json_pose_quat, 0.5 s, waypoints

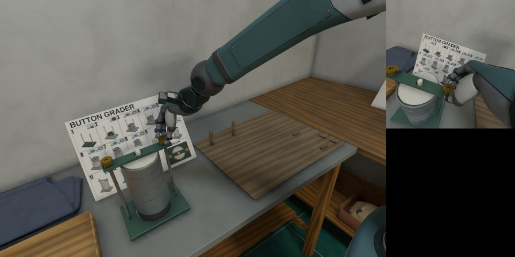R 619 89 258, 18 40 -90, 91 -41 0, 21, tips 9 30 123, 25 64 125, 6 67 125. Base. Camera 177 376 586, 63 -58 -51, -72 -68 -11
{"arm": {"position": [0.619, 0.089, 0.258], "rotation": [0.120, -0.819, -0.529, -0.188], "gripper": 0.021, "thumb": [0.009, 0.030, 0.123], "index": [0.025, 0.064, 0.125], "middle": [0.006, 0.067, 0.125]}, "base": [0.000, 0.000, 0.000]}

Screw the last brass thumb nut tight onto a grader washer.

{"arm": {"position": [0.619, 0.087, 0.257], "rotation": [0.121, -0.820, -0.527, -0.188], "gripper": 0.031, "thumb": [0.010, 0.024, 0.124], "index": [0.025, 0.070, 0.125], "middle": [0.006, 0.070, 0.125]}}
